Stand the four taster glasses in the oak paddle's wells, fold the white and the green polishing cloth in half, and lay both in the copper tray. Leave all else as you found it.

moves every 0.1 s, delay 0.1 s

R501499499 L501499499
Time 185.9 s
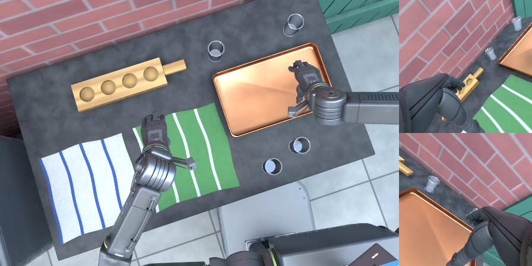C585 R568741306500600500484500599081t513490603i518589604m503590605r489590602l476588586e646678270 L475728269500600500516500401080t513510603i518411604m503410605r489410602l476412586e450703179

R501500499
hold
Re499498502 Le500496500
L501500499
Re498495503 Le500491499
Re498494503 Le500490498
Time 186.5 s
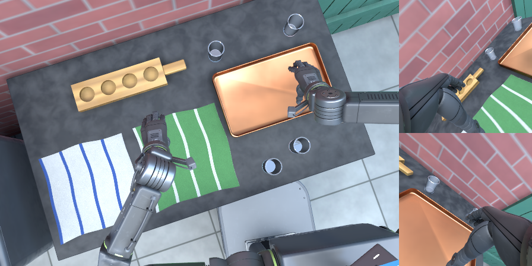C585 R568741306500600500484500599081t513490603i518589604m503590605r489590602l476588586e645678271 L475729269500600500516500401080t513510603i518411604m503410605r489410602l476412586e450702179

Re497492504 Le500487498
Re497491504 Le500486498
Re497490504 Le500484498
Re496490505 Le500482498
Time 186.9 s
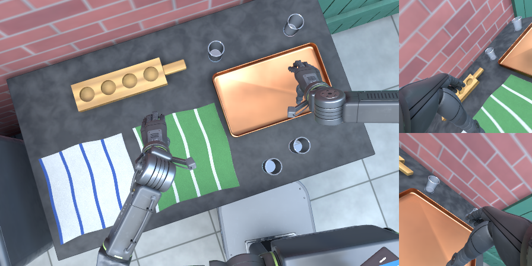C585 R568741306500600500484500599081t513490603i518589604m503590605r489590602l476588586e645675272 L475729269500600500516500401080t513510603i518411604m503410605r489410602l476412586e450699178

R501501499e496489505 Le500481498
Re496489505 L502500499e500479498
Re495489505 Le500478499
Re496489505 Le500477499
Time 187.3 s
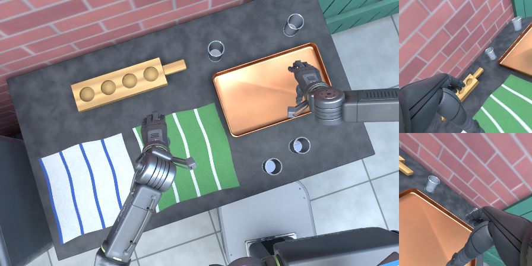C585 R568741306500600500484500599081t513490603i518589604m503590605r489590602l476588586e644671273 L475729269500600500516500401080t513510603i518411604m503410605r489410602l476412586e450693177

Re495489505 Le500476500
Re495489504 Le500475500
Re495489504 Le500475501
R502499499e495490504 L501499499e500475502
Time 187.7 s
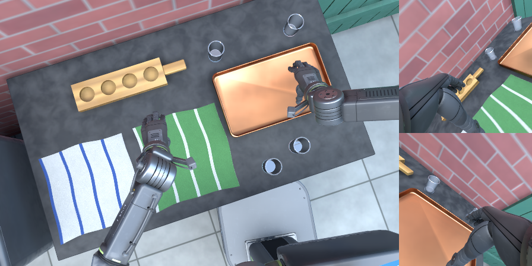C585 R568741306500600500484500599081t513490603i518589604m503590605r489590602l476588586e642667275 L476729269500600500516500401080t513510603i518411604m503410605r489410602l476412586e450685177

Re495490503 Le500474503
Re495490503 Le500473504
Re495491503 Le500472505
Re494491503 Le500472506
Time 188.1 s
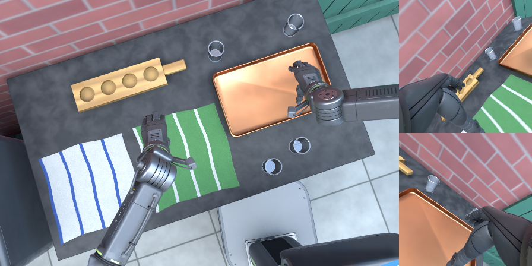C585 R568741306500600500484500599081t513490603i518589604m503590605r489590602l476588586e641664276 L476729269500600500516500401080t513510603i518411604m503410605r489410602l476412586e450676177

Re494491502 Le499472507
Re494491502 Le499472508
Re495492502 L501498499e499473509
R501499499e495493501 Le500477508
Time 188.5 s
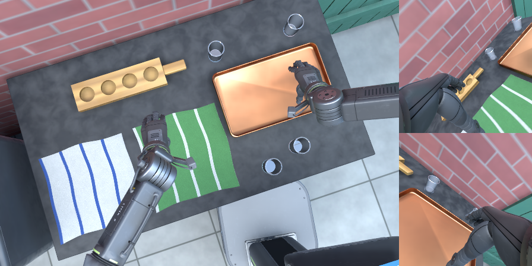C585 R568741306501600500484500599081t513490603i518589604m503590605r489590602l476588586e639660277 L476729270500600500516500401080t513510603i518411604m503410605r489410602l476412586e450667179

Re496495501 Le500481507
R501499499e497496501 Le500485506
R501498499e498498501
Re498498501
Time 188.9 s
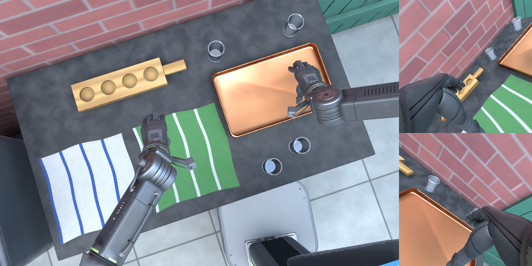C585 R568741306500600500484500599081t513490603i518589604m503590605r489590602l476588586e638658277 L475729270500600500516500401080t513510603i518411604m503410605r489410602l476412586e450660181

hold
hold
L501498499
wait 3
B498503505
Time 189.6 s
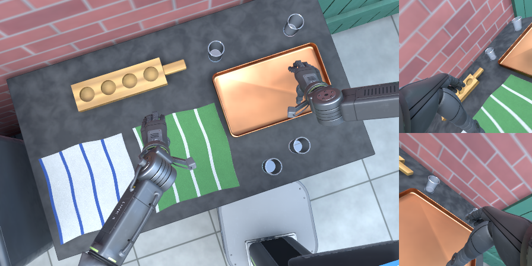C585 R568741306500600500484500599081t513490603i518589604m503590605r489590602l476588586e637658277 L475729269500600500516500401080t513510603i518411604m503410605r489410602l476412586e450658182

B493509519
B487518537
B481525552
B477529561
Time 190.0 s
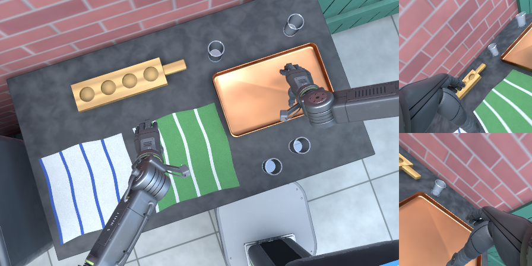C585 R559741303500600500478500598081t513490603i518589604m503590605r489590602l476588586e629658277 L469728261499600499522499402080t513510603i518411604m503410605r489410602l476412586e446659171

B475530564
B477528561
B481524550
B488516534
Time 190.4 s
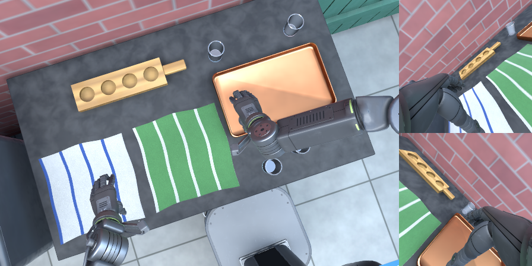C585 R524740283501600501461500592081t513490603i518589604m503590605r489590602l476588586e599657271 L443729225501600500539500408080t513510603i518411604m503410605r489410602l476412586e439659134

B494507516
hold
hold
hold
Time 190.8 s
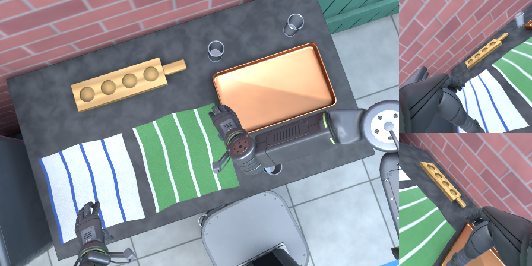C585 R515741276500600500455500589081t513490603i518589604m503590605r489590602l476588586e590658268 L437728213500600500545500410080t513510603i518411604m503410605r489410602l476412586e438658122

hold
hold
hold
hold
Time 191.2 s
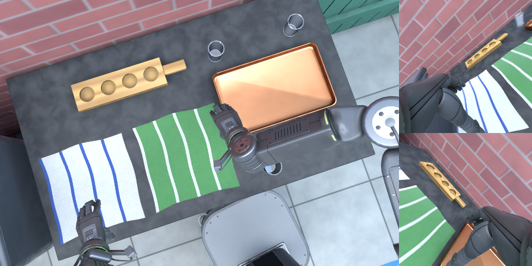C585 R515741276500600500455500589081t513490603i518589604m503590605r489590602l476588586e589658268 L437729213500600500545500411080t513510603i518411604m503410605r489410602l476412586e438658122

hold
hold
hold
hold
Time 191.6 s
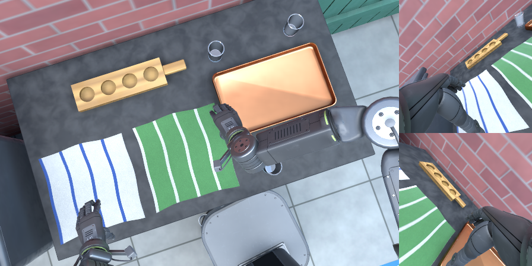C585 R515741276500600500455500589081t513490603i518589604m503590605r489590602l476588586e589658268 L437728213500600500545500410080t513510603i518411604m503410605r489410602l476412586e438658122

R511501497500498500500t500502501i500498501m500498500r500498500l500499501 L511501502500502500500t500498501i500502501m500502500r500502500l500501501
R523503496500495500500t500507501i500493501m500492500r500492500l500495503 L523503506500504500500t500493501i500507501m500508500r500508500l500505503
R540506493500491500500t500506501m500499500r500494500l500496502e518499504 L540506511500507500500t500494501m500501500r500506500l500504502e494498521
R553508491500488500500t500512502i500494501m500496500r500493500l500495503 L553509514500510500500t500488502i500506501m500504500r500507500l500505503
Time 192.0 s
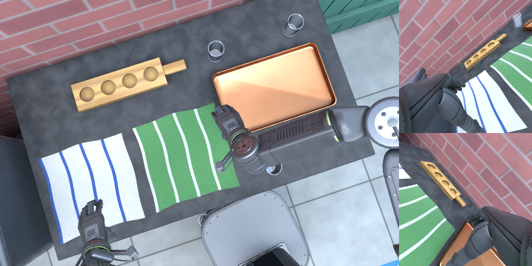C585 R517741275500600500454500589081t513492604i518586605m503587605r490587602l476586587e592657269 L439729214500600500543500410080t513508604i518414605m503413605r490413602l476414587e438658123

R562510488499486500500t500502500i500499500m500498500r500499500l500499500 L562511517500512500500t500498500i500501500m500502500r500502500l500501500
R567510486499485501500t500503500i500497500m500495500r500496500l500498501 L566512518500512500500t500497500i500503500m500505500r500504500l500502501
R568511485499484500500m500495500e596538486 L568512519500513500500m500505500e493510550
R568512486499483500500t500505500i500498500m500498500e603544475 L568512519501513500500t500493500i500503500m500502500e496515554
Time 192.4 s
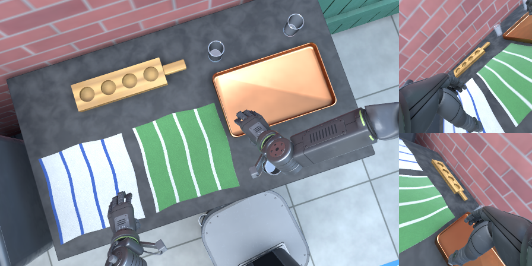C585 R536744272500600501441500581070t513499605i518581606m503583605r490582602l476582589e609655270 L458733219500600499532500405070t513501605i518419606m503417605r490419602l476418589e435657135

R567512489500482500500t501521500i500490501m500494500e599539465 L569512518501513499500t501478500i500510501m500506500e502517558
R565511490501481500500t500503500i500499500m500499500e583521460 L569512518501513499500t500496500i500502500m500502500e506515562
R561512489501486500500t500495499i500501499m500499500e570513457 L567512518500513499500t500506499i500498499m500501500e511517566
R558513489500492500500i500505499e559507458 L566513519500513500500t499513499i500495499e516517566
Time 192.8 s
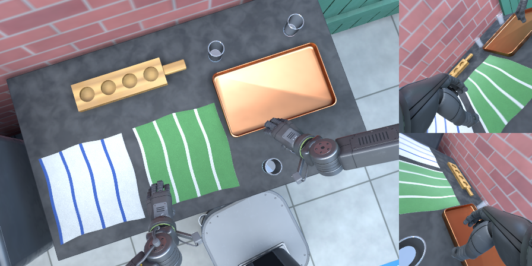C585 R558748267500600500425500566052t513512605i518574606m503578605r490579602l477580590e642668260 L481737226500600500517500401050t513487605i518427606m503423605r490421602l477420590e435662155

R548512491500497500500e544505464 L566513519500513500500e522518566
R536510492e531504471 L567513518500513499500i500499500e527518564
R521506495e517504483 L567512518501513499500e532519559
L567512518501513499500e537520556
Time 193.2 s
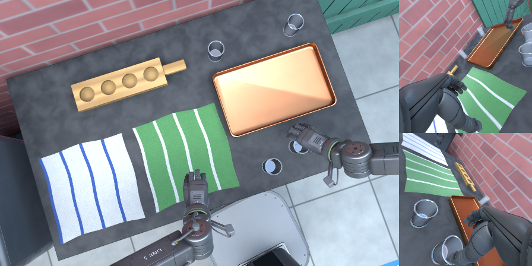C585 R575753264500600500421500561065t513501604i518578605m503579605r490579602l477580590e659670247 L503742233499600499502499400065t513500604i518422605m503422605r490421602l477420590e442668177

L566512518501513500500e541519553
L566512518500513500500e544518549
L563512517500515500500e544514543
L561512516501516499500e543513536
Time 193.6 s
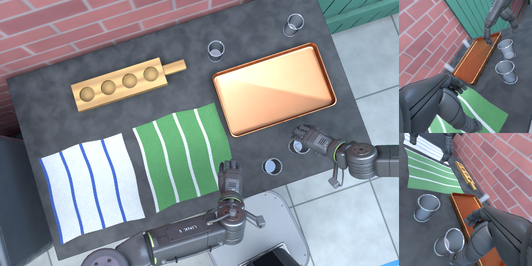C585 R578753264500600500421500561066t513500604i518579605m503579605r490579602l477580590e661671245 L526746239500600500487500401066t512500604i518422605m503422605r490421602l477420590e455675196

L558513516501512499500e545514532
L555513515e548517528
L546512512
L534510509
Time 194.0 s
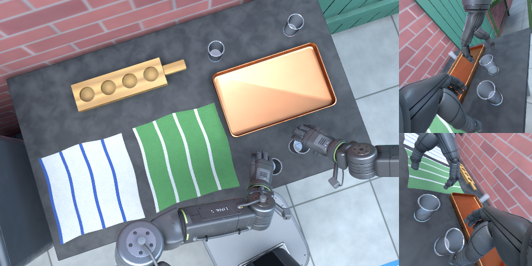C585 R578753264500600500421500561066t513500604i518579605m503579605r490579602l477580590e661671245 L547751245500600500472500404066t512500604i518422605m503422605r490421602l477420590e471679208

L519506505
hold
hold
L499500499
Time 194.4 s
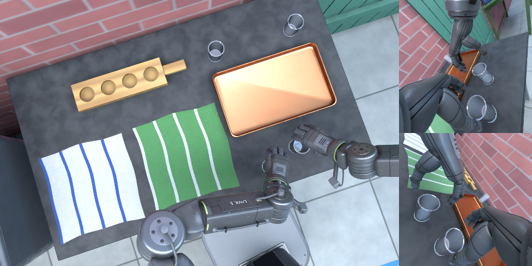C585 R578753264500600500421500561066t513500604i518579605m503579605r490579602l477580590e661671245 L556753248500600500472500404066t512500604i518422605m503422605r490421602l477420590e479683211

hold
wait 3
R499499498 L499499498
L499499497
hold
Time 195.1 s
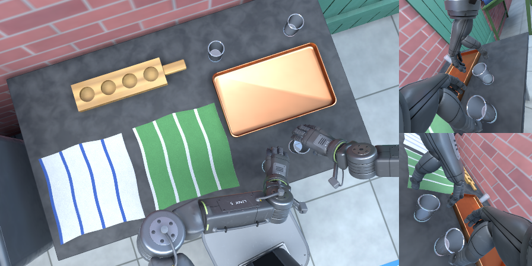C585 R578753264500600500421500561066t513500604i518579605m503579605r490579602l477580590e661671245 L556753248500600500472500404066t512500604i518422605m503422605r490421602l477420590e479683211

L499499498
hold
hold
R500507498e503512494 L499507500
R500515497e504523489 L499516500
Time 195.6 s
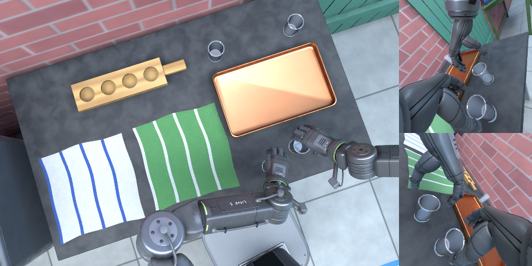C585 R578753264500600500421500561066t513500604i518579605m503579605r490579602l477580590e661671245 L556753247500600500472500404066t512500604i518422605m503422605r490421602l477420590e479683211

R501525497e504535483 L499525500
R501529498e503538480 L500530499e505522492
R501528499e502535481 L499528499e504524490
R501522499e501527484 L499522499e503522490
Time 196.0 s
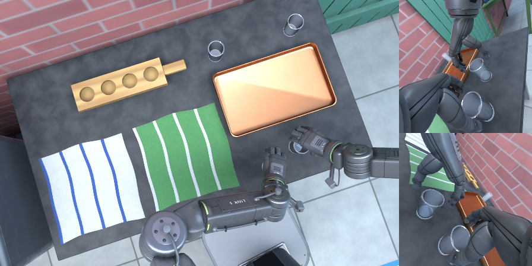C585 R578760263500600500420500561066t513500604i518579605m503579605r490579602l477580590e662680241 L555760248500600500472500404066t512500604i518422605m503422605r490421602l477420590e480688210

R501514499e500517490 L499513499e502515493
hold
hold
hold
